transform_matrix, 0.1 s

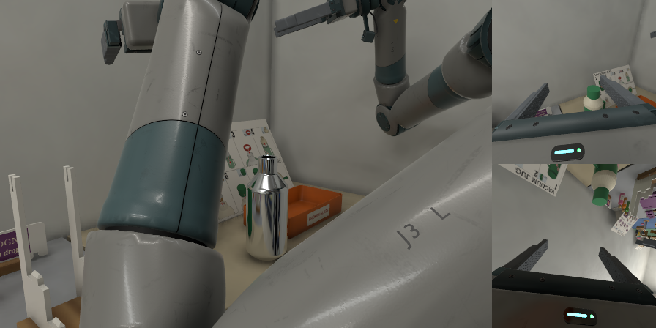R 505 -391 520, 92 24 -31, -26 96 -5, 128. L 613 -14 436, 68 -72 -13, -72 -69 7, 128. Camera 295 502 387, 31 -93 -21, -95 -31 0
right matrix: -0.290 -0.262 0.920 0.505 -0.124 0.964 0.235 -0.391 -0.949 -0.046 -0.312 0.520; gripper: 0.128
left matrix: 0.144 -0.716 0.683 0.613 -0.043 -0.694 -0.718 -0.014 0.989 0.074 -0.131 0.436; gripper: 0.128

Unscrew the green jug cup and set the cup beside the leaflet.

right matrix: -0.288 -0.262 0.921 0.505 -0.125 0.964 0.235 -0.391 -0.949 -0.047 -0.311 0.520
left matrix: 0.152 -0.733 0.663 0.615 -0.072 -0.677 -0.732 -0.047 0.986 0.063 -0.156 0.362
